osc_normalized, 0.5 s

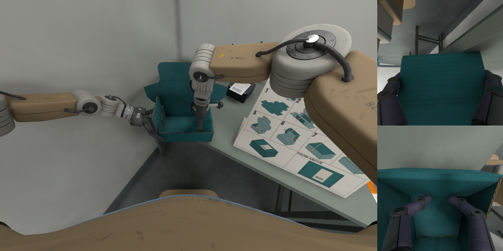R 437 -46 44, -1 1 -100, -100 0 1, 32, tips 0 -25 145, 0 24 146. L 437 117 41, 1 -84 -55, 100 0 2, 126, tips 0 87 137, 0 -78 142. Base. Head 0 55. Camera 93 3 528, 57 0 -82, 0 -100 0

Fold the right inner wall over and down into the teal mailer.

[-0.001, -0.038, -0.031, -0.049, -0.014, 0.002, 0.33, 0.000, -0.018, 0.005, 0.000, 0.000, 0.000, 0.001, -0.002, 0.000, 0.000, 0.000, 0.000, -1.00, 0.000, 0.000, 0.000, 0.000, 0.000, 0.000, 0.000, 0.000, 0.000, 0.000, 0.000]
